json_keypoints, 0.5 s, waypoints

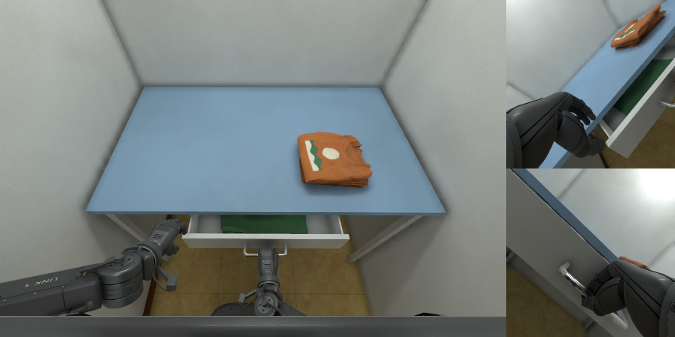R 330 -31 709, 50 0 -86, 86 0 50, 0, tips 12 33 104, 17 39 103, 3 38 102, -10 41 101, -23 46 91. L 313 198 902, 17 -3 -99, -96 20 -17, 31, tips 13 -17 104, 18 -61 105, 3 -61 106, -11 -62 102, -23 -63 92. Base. Head 0 54. Camera 121 1 1499, 58 0 -81, 0 -100 0
{"right": {"points": [270.0, -31.2, 812.4, 321.6, -31.3, 703.6, 338.9, -31.3, 713.6], "thumb": [11.7, 33.3, 103.8], "index": [17.5, 39.1, 102.7], "middle": [3.0, 37.9, 101.9], "ring": [-9.7, 41.0, 100.6], "little": [-23.5, 45.9, 91.2]}, "left": {"points": [293.1, 202.1, 1020.0, 288.5, 203.0, 897.4, 338.0, 192.7, 906.1], "thumb": [12.6, -17.3, 104.2], "index": [17.7, -61.0, 105.4], "middle": [3.3, -61.4, 105.5], "ring": [-10.6, -61.5, 102.3], "little": [-23.1, -63.1, 91.9]}, "base": [0.0, 0.0, 0.000], "head": [0.000, 0.951]}

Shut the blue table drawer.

{"right": {"points": [320.6, -31.5, 815.3, 372.1, -31.6, 706.5, 389.4, -31.6, 716.5], "thumb": [16.7, 63.9, 87.2], "index": [16.0, 29.6, 97.1], "middle": [3.5, 35.7, 100.5], "ring": [-9.7, 41.3, 100.6], "little": [-23.2, 45.0, 90.9]}, "left": {"points": [294.0, 202.2, 1019.6, 289.3, 203.1, 897.0, 338.6, 192.9, 905.8], "thumb": [12.8, -17.1, 104.2], "middle": [2.5, -61.3, 105.4], "ring": [-10.5, -62.0, 102.2], "little": [-23.0, -63.3, 91.9]}, "base": [-0.1, 0.0, 0.000]}
